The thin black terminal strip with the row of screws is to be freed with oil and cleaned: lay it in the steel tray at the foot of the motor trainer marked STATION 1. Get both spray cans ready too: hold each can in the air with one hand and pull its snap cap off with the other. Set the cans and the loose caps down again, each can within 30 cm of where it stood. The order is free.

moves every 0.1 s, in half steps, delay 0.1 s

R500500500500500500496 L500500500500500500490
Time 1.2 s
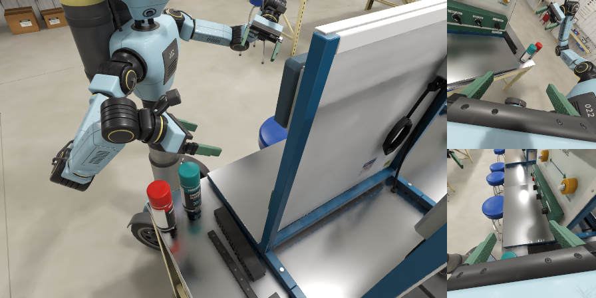C544 R491612375574555539553487416110e404638370 L531611487468549419407469518110e521636578

R490506497500502500500 L505498499
R476518493500506500500 L513494494499500497500
R458532490503510499500 L524488474499498490500
R438544483504514498500 L534482453499496486500
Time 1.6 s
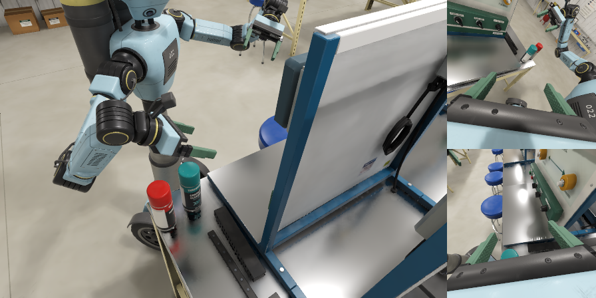C544 R488615374575555536551487415106e404642371 L533610486469550419406470518100e521635577

R426554481504516498500 L527482428498496483500
R421560480504516500500e448566551 L510488409498496483500
R421562480504518500500e423548555 L490492400498496483500
R420562482505520499500e416542563 L477494399499496486500
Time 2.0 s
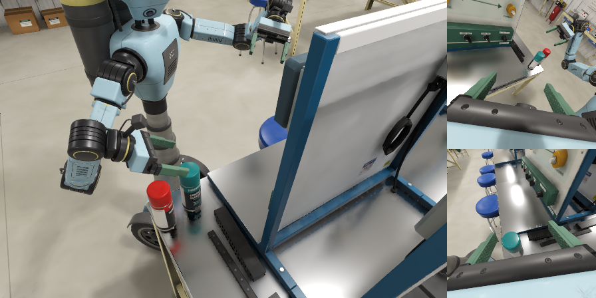C544 R470629370580553527538490408106e393660384 L536607467478552418403483515100e524628563

R422564483505520499500e430546570 L471498401498496487500
R424566484504520500500e443546576 L469502402498498487500
R427570486504522498500e440538585 L465502404497498489500
R430572490505524499500e446538591 L461502406499498490500
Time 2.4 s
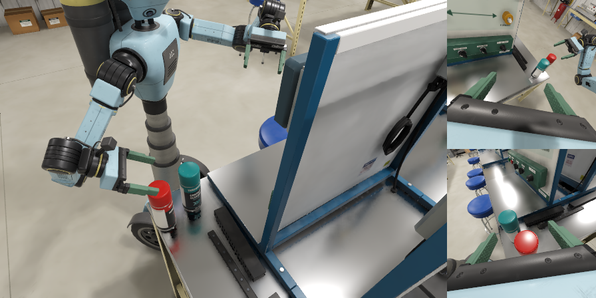C544 R453643366585550516522493403106e379670401 L530607446484553417401492514100e523625548

R434576495505526499500 L464502415499496490500
R444578498505528499500 L467504424498498492500
R457574503505526499500 L475502439499498495500
R468564507505522499500 L479500456499498495500
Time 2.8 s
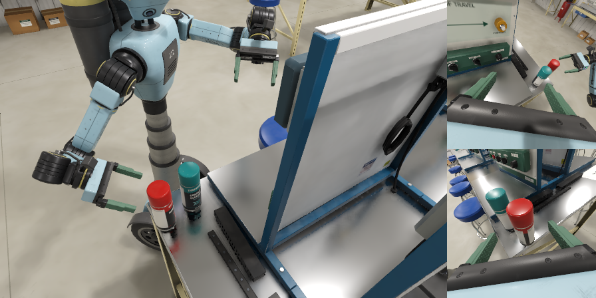C544 R442658366587549502504497400106e374677416 L523608430488553416401498513100e521622539

R482550508505518499500 L486502471
R491534508503514499500 L495500485
R495518504503508499500 L500500496
hold
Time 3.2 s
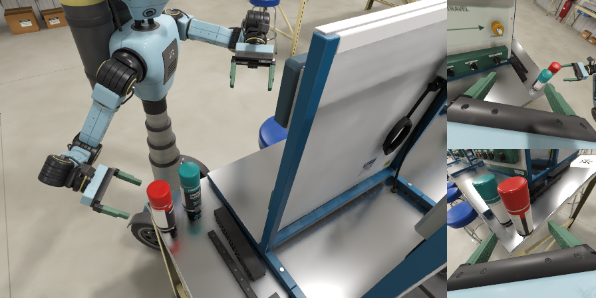C544 R438667367587548493492500400106e375682431 L521608425490553416401500512100e520620533

R500502500500500500500
hold
R500500500500500500497
R510506499500500500497
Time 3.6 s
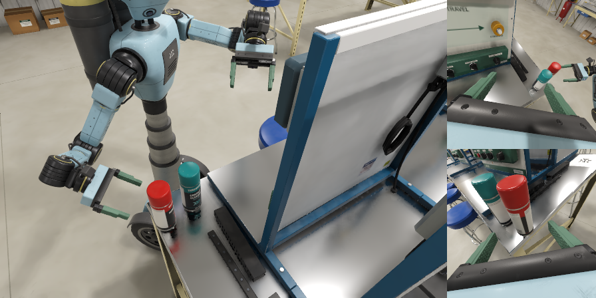C544 R438668367588548493491500400103e375683432 L520608425490553416401500512100e520620533

R527516497
R551528495
R568536493
R573540493
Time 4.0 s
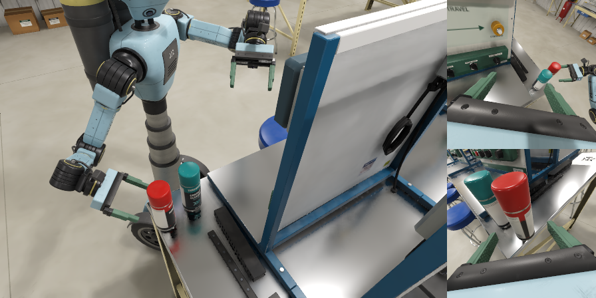C544 R448673366587548493492500400103e380685431 L520608425490553416401500512100e520620533

R566536494e540520498
R550528497
R536520498
R522512499
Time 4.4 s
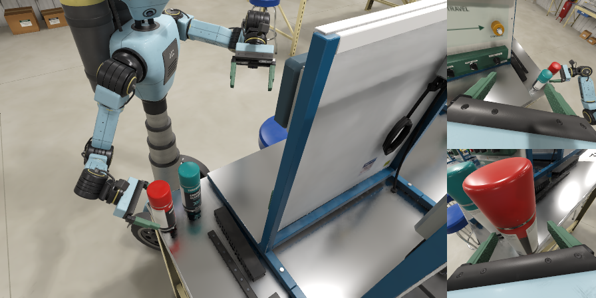C544 R460680365587548493492500400103e387688431 L521608425490553416401500512100e520620533

L498500499
hold
hold
R500500500500500500460
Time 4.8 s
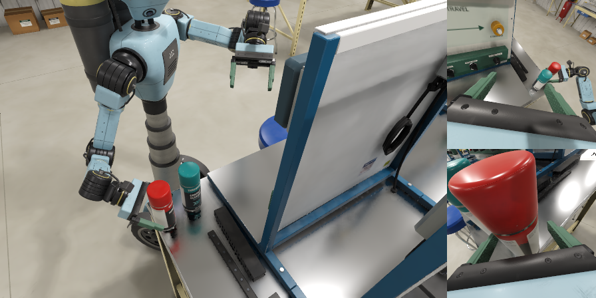C544 R461680365587548493491500400103e387688430 L520608425490553416401500512100e520620533

R500500500500500500460
R500500500500500500460
R500500500500500500460
R500500500500500500460
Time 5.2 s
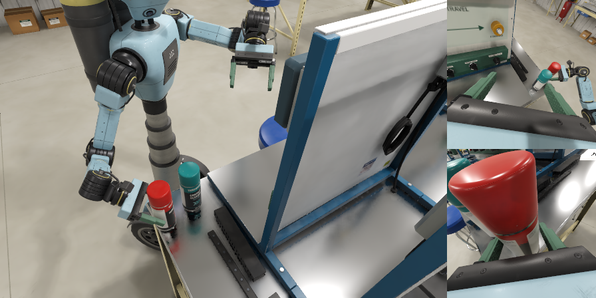C544 R461680365587548493491500400065e387688430 L520608425490553416401500512100e520620533

R500500500500500500490
R500500500500500500490
R501488498500496500490
R506466497500490500500
R511438493500482500500
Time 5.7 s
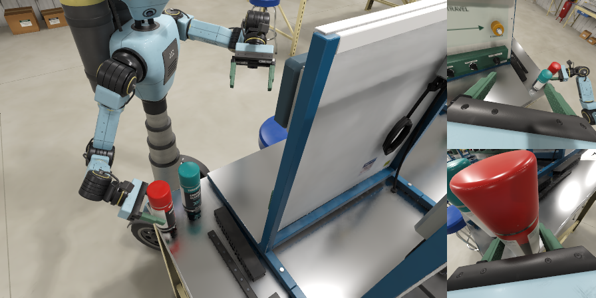C544 R461679365588548494494500400065e387687427 L520608425490553416401500512100e520621533

R514414492500474500500
R518400489500468500500e512456390
R519394488500466500500
R520392489500466500500
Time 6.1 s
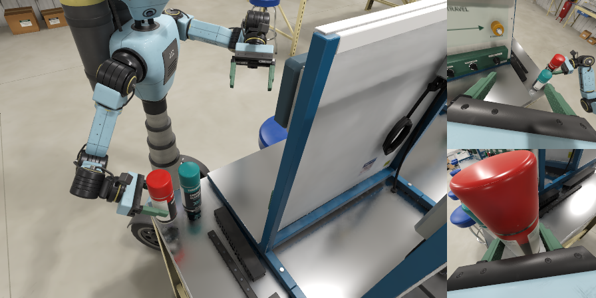C544 R464663363587548510511500401065e387681411 L520608425490553416401500512100e520620533

R524392491500466500500
R538402499500466500500e513410404
R557412505498464499500e519406414
R576438516501468498500e532420431
